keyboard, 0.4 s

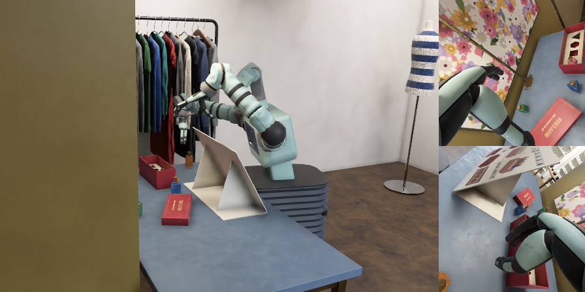R -157 553 2064, -2 100 -1, 10 -1 -99, 29, tips 12 18 104, 18 60 106, 3 60 105. L -83 347 1623, 0 100 0, 99 0 -17, 81, tips 13 31 89, 18 -110 90, 3 -110 91. Base. Camera 707, 1 27 96, 100 -3 0

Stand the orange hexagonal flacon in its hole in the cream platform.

R> d21 r3 w62 q4 middle 0 1 0
